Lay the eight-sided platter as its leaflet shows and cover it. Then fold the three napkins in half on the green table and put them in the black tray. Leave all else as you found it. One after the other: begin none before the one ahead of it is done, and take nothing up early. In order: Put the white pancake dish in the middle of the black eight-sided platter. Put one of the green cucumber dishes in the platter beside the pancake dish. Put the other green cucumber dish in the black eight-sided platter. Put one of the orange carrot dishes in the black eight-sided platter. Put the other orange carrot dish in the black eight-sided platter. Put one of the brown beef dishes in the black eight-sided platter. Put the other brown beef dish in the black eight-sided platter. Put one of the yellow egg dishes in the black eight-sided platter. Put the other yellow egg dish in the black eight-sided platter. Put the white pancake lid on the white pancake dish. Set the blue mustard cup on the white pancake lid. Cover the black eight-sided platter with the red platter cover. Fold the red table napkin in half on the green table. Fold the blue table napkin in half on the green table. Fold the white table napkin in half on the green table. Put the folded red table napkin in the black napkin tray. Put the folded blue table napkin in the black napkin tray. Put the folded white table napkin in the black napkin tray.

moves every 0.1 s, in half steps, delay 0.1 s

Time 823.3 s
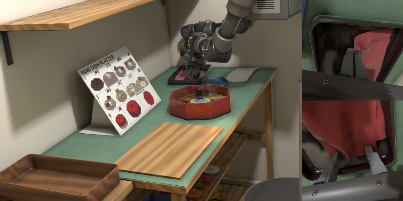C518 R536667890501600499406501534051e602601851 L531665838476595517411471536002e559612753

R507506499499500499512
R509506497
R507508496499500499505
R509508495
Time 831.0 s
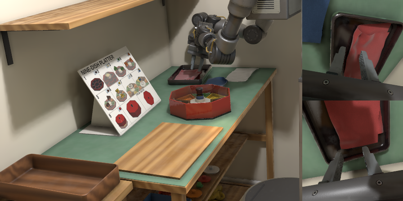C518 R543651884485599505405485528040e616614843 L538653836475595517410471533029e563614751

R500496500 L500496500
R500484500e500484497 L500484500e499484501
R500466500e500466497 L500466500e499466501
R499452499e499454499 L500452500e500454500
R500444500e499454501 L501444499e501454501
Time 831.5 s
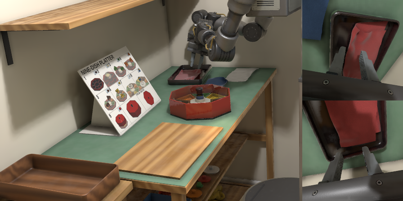C518 R543646884485599505405485528040e616611842 L537648836475595517410471533029e563611751

R500446500e499456501 L501448499e501456501
R500454500e500458500 L500454500e499456501
R500460500e501458499 L500458500e499456499
R500462500e501456499 L500460500e499456499
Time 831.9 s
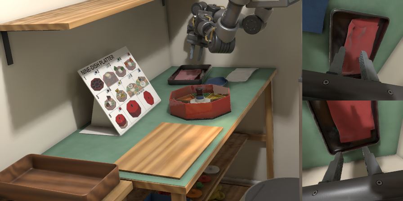C518 R543637884485599505405484528040e616602842 L538639836475595517410471533029e563602752

R500470500e503458497 L500470500e497458497
Re503476497
hold
hold
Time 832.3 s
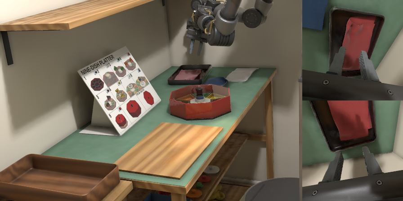C518 R543631884485599505405485528040e616594842 L538633836475595517410471533029e563594751

L500498500
hold
hold
R504500493 L502500493
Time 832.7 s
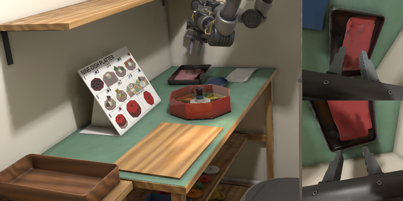C518 R543631884485599505405485528040e616594842 L538633836475595517410471533029e563594751

R508502482500502503497 L502504487
R515508464 L504508472497502500500
R521512444500504503500 L508508454
R532516426501506504500 L512512437496502498500
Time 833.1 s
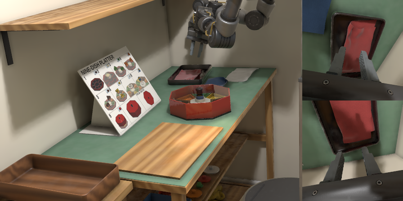C518 R545632879484599505406483529037e619596840 L538634832475596516410471534029e563596749

R536518413501508504496 L513516427496504498500
R538522406501508504500 L514518421494504500500
R538522406501508504500 L514518421494504500500
R539524405501510504500 L512518423493504498500
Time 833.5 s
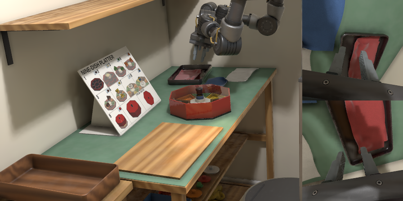C518 R553636862481598507408480534033e631603832 L541637817476596514411472537029e567601737

R539522405501508504496 L514518421493504498500
R539522408500508503500 L515520423496504498500
R538524412499508501500 L516522424494504497500
R533528419 L518524428495502494500
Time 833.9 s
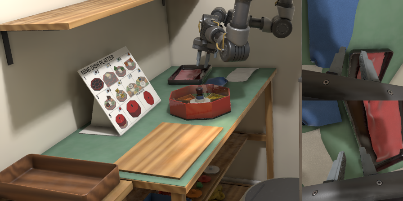C518 R561641843479597509411477540029e645606829 L544641801478597512412475540029e572605724

R529530429496502496500 L522528436493502493500
R527534436495502491500 L524534438493500490500
R524536441493502487500 L527536441493500487500
R524536447493500487500 L528536446493500487500
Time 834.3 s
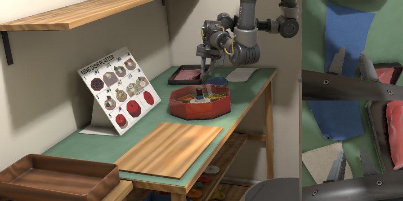C518 R567647828483598508411481542029e652607830 L548647788484598507411482542029e580607713

R524536447493500487500 L530536444493500487500
R523536451493500487500 L527536450493500487500
R520536460493500487500 L524536458495500489500
R515536469495500489500 L516536468495500491500
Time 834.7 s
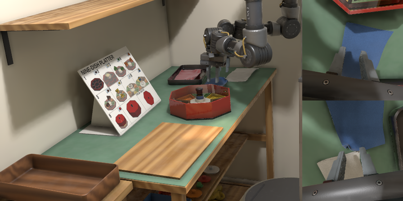C518 R571654819491600504410490543029e652607826 L553654778492600504410491543029e591608707

R509534480496500490500 L510534479495500491500
R505530487 L505530487496500493500
R502528493496500496500 L504528493497500494500
R503524497 L504524496
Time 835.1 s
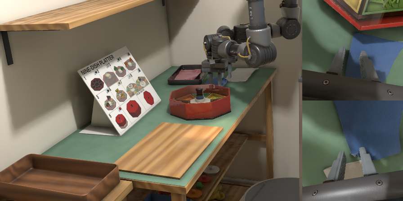C518 R573661814498600501410498543029e651607821 L556661773498600500410498543029e595607706

R501520499 L501520499
R501514499 L500514500
R500508500 L500508500
R500504500 L500504500
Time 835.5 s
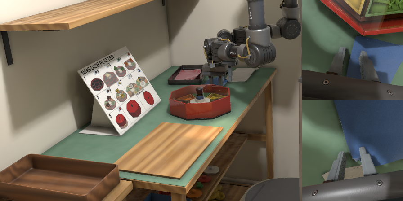C518 R573665813499600500410499543029e651607819 L556665772500600500410500543029e594608705

hold
hold
L500500500
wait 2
R503502500
R504502499 L500502500
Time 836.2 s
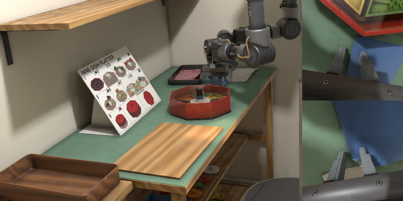C518 R573666813499600500410499543029e651607819 L556666772500600500410500543029e594608705

R504504499 L500504500
hold
L500502500
R500502500 L500502500
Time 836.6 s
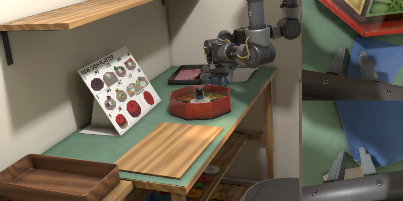C518 R574666813499600500410499543029e652607819 L556666773500600500410500543029e594608705

R500504500 L500504500
R500504500
R500504500 L500502500
R500502500500500500496 L500502500500500500496
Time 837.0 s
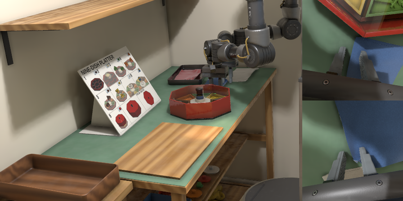C518 R574667813499600500410499543029e652607819 L556667773500600500410500543029e593608705

R499502501 L499504501
R496502501500500500492 L496502501500500500491
R496502501 L496502501
R496502501500500500496 L496502501500500500496
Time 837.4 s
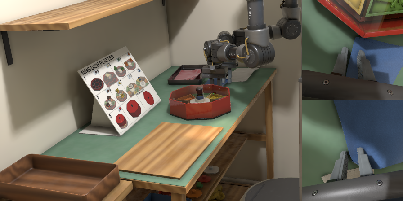C518 R574668813499600500410499543021e651607819 L556667773499600500410500543020e593608705

R496502501 L497502503
R496502501500500500495 L496502504500500500496
R497502503 L496502504
R497504503500500500494 L494502503500500500488
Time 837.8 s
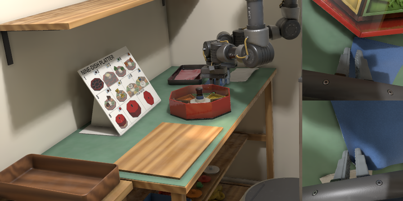C518 R573668814499600500410499543012e650607819 L555668773500600500410500543012e592608706

R493504504500500500494 L494502503
R491504503 L493506501
R491502503 L496510498
R494502503 L499508496
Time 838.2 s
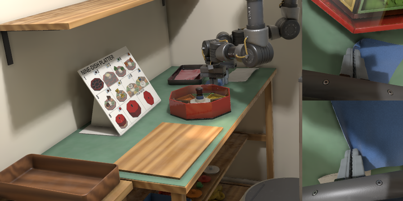C518 R572668814499600500410499543003e649607818 L554667774499600500410499543002e592608707

L502508496
hold
hold
R499498501 L502506496
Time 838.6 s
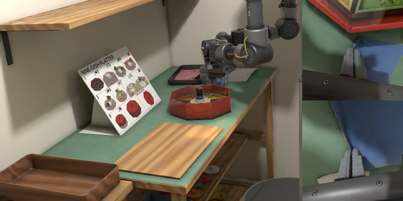C518 R571668814499600500410499543003e649607818 L553667774499600500410499543002e592608707

R499494501501498501500 L502500496500500500500
R497484503503498503500 L500492497501500501500
R497474503504500504500 L499482499501500504500
R496466501504500507500 L497474500503500506500
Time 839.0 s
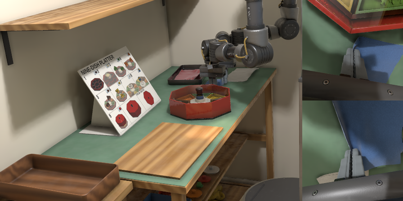C518 R571667815498600500409498542003e649607819 L553666774499600501410499543002e592608707

R494464503504500507500 L493470501504500507500
R494464505504500507500 L491468503504500507500
R493462507504500507500 L490464507504500507500
R487460510504500510500 L487462510505500509500
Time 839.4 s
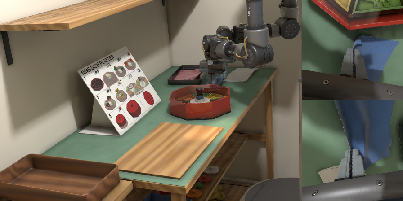C518 R570660815493600503410493542003e650607824 L552660774494600503410493543002e592608705

R484458512505500511500 L481458512507500510500
R483456514505500511500 L480458514507500513500
R483458514505500511500 L480458514508500512500
R480456514507500513500 L478456515508500512500
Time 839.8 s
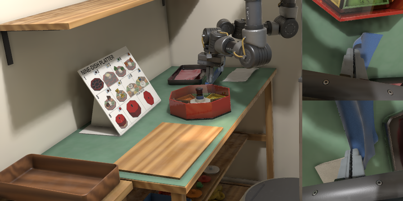C518 R567651817486599507411484542003e650607829 L549652777487599508411485542002e589608704

R481456515507500513500 L478456515507500510500
R481456518505500511500 L478458518507500510500
R481460521504500510500 L478460521507500510500
R478462523504500510500 L477460525507500510500
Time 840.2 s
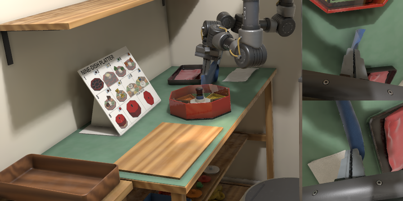C518 R563642820477597511412475541003e648606836 L545643780480597513412476542002e585607704

R478464526507500510500 L478464526507500510500
R479468528505500509500 L479470528505500509500
R481472526504500507500 L481474524505500509500
R487482518503500506500 L487480518
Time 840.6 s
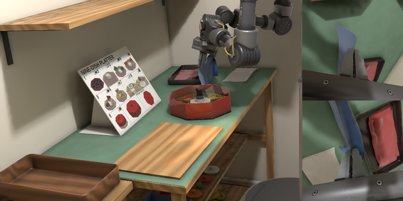C518 R559635826470594515414467540003e646604842 L540636785473595517414468540002e579607707

R493488510 L491488511503500503500
R496494504
R499496501 L499498501
hold
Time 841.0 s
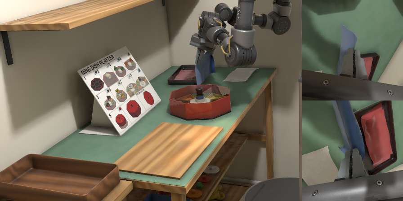C518 R557632828468593516415465539003e645604843 L538633788471594519415465539002e576607708

hold
hold
hold
hold
